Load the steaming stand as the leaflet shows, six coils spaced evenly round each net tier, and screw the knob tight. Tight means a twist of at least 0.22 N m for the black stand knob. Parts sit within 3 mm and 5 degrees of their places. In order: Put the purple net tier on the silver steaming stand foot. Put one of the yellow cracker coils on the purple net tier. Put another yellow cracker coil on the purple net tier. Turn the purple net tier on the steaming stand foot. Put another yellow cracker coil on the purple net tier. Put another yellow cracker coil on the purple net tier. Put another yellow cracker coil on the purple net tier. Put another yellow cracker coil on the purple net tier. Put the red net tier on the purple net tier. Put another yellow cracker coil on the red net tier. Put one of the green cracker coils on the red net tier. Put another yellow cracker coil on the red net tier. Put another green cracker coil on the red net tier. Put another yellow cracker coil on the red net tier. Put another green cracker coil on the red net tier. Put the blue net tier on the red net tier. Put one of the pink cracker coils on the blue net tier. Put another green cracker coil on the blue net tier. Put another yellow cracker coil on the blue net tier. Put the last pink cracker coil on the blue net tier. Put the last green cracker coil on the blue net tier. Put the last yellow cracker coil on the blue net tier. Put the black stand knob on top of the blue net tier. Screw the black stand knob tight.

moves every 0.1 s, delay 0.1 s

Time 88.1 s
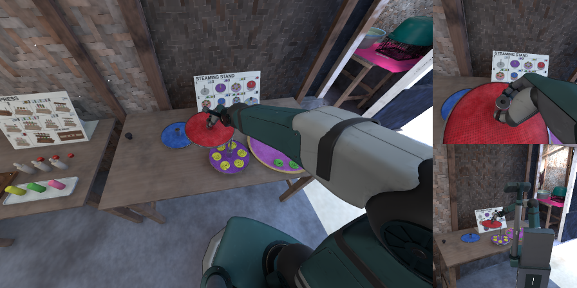C553 R496608365447583515527500596023t515527624i522565625m504566626e547530255 E524553

R551488488500509499500t502518494i499488496m500492497
R543500488500508499500t501517496i499489497m500493498
R532514490499506499500t501516496i499490497
R519520495
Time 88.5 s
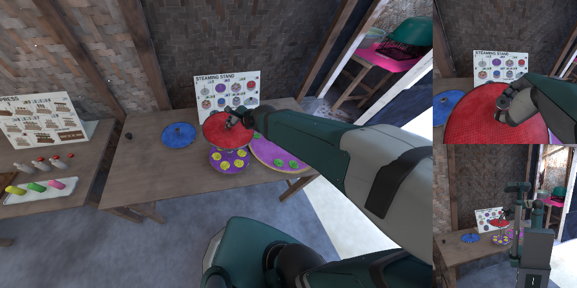C553 R515607360449584521539500592024t515526624i522565625m504566626e552528243 E524553

R508518499
R503511500500501500500t502515496i499491497
Rm501494497
R501500500i499492498m501494498
